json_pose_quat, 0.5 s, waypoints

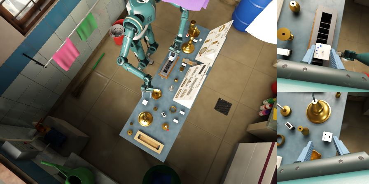R 407 -638 903, 20 -50 -84, -92 -38 1, 61. L 433 -130 862, -1 -50 -86, -100 2 -1, 44. Base. Camera 641 -1022 2437, -20 24 -95, 87 49 -6
{"right": {"position": [0.407, -0.638, 0.903], "rotation": [0.160, 0.798, -0.533, 0.231], "gripper": 0.061}, "left": {"position": [0.433, -0.130, 0.862], "rotation": [0.185, 0.674, -0.691, 0.184], "gripper": 0.044}, "base": [0.000, 0.000, 0.000]}

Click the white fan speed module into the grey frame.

{"right": {"position": [0.405, -0.671, 0.831], "rotation": [0.194, 0.687, -0.674, 0.193]}, "left": {"position": [0.432, -0.129, 0.863], "rotation": [0.184, 0.674, -0.691, 0.184], "gripper": 0.038}}
